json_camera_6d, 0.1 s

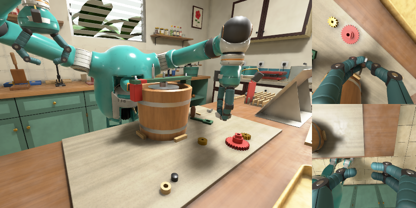R -326 -118 439, -1 96 29, -81 16 -56, 29, tips 0 -24 129, 12 22 131, -12 23 131. L 212 32 451, -1 96 26, -28 25 -93, 5, tips 0 12 144, 12 -6 145, -12 -14 146. Base. Camera 296, 0 -96 -28
{"right": {"position": [-0.326, -0.118, 0.439], "rotation": [0.586, 0.243, -0.773, -0.810, 0.158, -0.565], "gripper": 0.029, "thumb": [0.000, -0.024, 0.129], "index": [0.012, 0.022, 0.131], "middle": [-0.012, 0.023, 0.131]}, "left": {"position": [0.212, 0.032, 0.451], "rotation": [0.960, 0.080, -0.268, -0.279, 0.251, -0.927], "gripper": 0.005, "thumb": [0.000, 0.012, 0.144], "index": [0.012, -0.006, 0.145], "middle": [-0.012, -0.014, 0.146]}, "base": [0.000, 0.000, 0.000]}

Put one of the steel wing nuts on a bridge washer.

{"right": {"position": [-0.326, -0.117, 0.439], "rotation": [0.586, 0.243, -0.773, -0.810, 0.158, -0.565], "gripper": 0.029, "thumb": [0.000, -0.024, 0.130], "index": [0.012, 0.022, 0.131], "middle": [-0.012, 0.023, 0.130]}, "left": {"position": [0.193, -0.019, 0.444], "rotation": [0.939, 0.102, -0.330, -0.345, 0.252, -0.904], "gripper": 0.000, "thumb": [0.000, 0.000, 0.138], "index": [0.012, 0.003, 0.142], "middle": [-0.012, -0.003, 0.142]}, "base": [0.000, 0.000, 0.000]}
